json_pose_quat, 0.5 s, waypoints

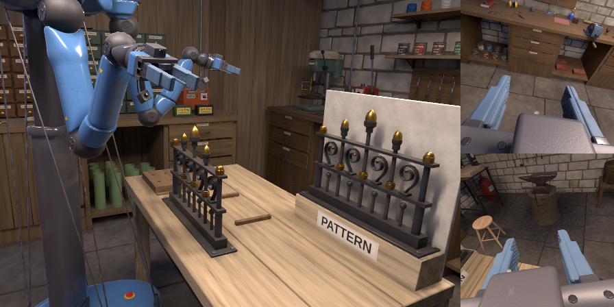R 493 -495 527, 79 -54 -29, -56 -83 0, 54. L 490 495 525, 79 54 -28, 57 -82 1, 70. Base. Camera 676 -1213 573, -11 96 -25, 99 12 3
{"right": {"position": [0.493, -0.495, 0.527], "rotation": [0.176, 0.767, -0.236, 0.570], "gripper": 0.054}, "left": {"position": [0.490, 0.495, 0.525], "rotation": [0.175, -0.764, -0.240, -0.573], "gripper": 0.070}, "base": [0.000, 0.000, 0.000]}

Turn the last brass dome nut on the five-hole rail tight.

{"right": {"position": [0.493, -0.496, 0.527]}, "left": {"position": [0.491, 0.497, 0.525], "rotation": [0.176, -0.765, -0.239, -0.571]}}
